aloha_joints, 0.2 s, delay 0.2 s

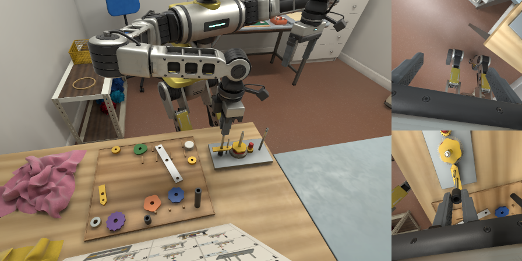R joints 100 47 -98 108 -84 87 -7, 427 -188 145, 0 0 -100, 92 -40 0, 17. L joints 112 49 -88 116 111 -100 69, 362 178 256, 0 0 -100, 0 -100 0, 110. Torso joints 355. Base. Camera 741 -510 571, -59 40 -71, 54 84 2
[1.951, 0.861, -1.535, 2.028, 1.941, -1.746, 1.207, 1.00, 1.754, 0.820, -1.718, 1.876, -1.458, 1.521, -0.115, 0.15, 0.355, 0.000, 0.000, 0.000]

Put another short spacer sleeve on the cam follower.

[1.951, 0.860, -1.535, 2.028, 1.941, -1.746, 1.206, 1.00, 1.681, 0.817, -1.750, 1.877, -1.531, 1.453, -0.108, 0.00, 0.355, 0.000, 0.000, 0.000]
